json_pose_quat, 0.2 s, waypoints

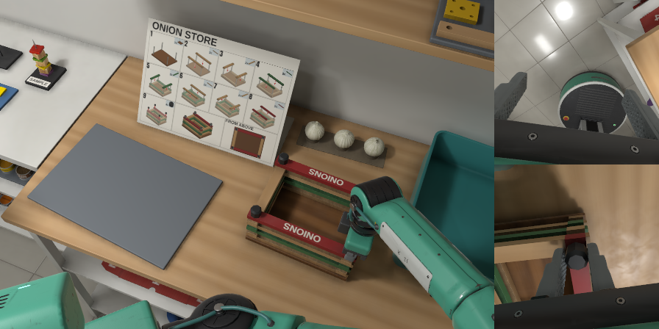R 192 -586 130, 0 0 -100, -70 71 0, 25. L 646 251 211, 0 0 -100, 0 -100 0, 110. Base. Camera -114 -180 1060, 52 -25 -81, -40 -91 2
{"right": {"position": [0.192, -0.586, 0.130], "rotation": [0.003, -0.380, 0.925, 0.001], "gripper": 0.025}, "left": {"position": [0.646, 0.251, 0.211], "rotation": [0.000, -1.000, 0.000, 0.001], "gripper": 0.110}, "base": [0.000, 0.000, 0.000]}

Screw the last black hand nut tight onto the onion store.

{"right": {"rotation": [0.000, -0.154, 0.988, 0.006], "gripper": 0.000}, "left": {"rotation": [0.000, -1.000, 0.000, 0.000]}}
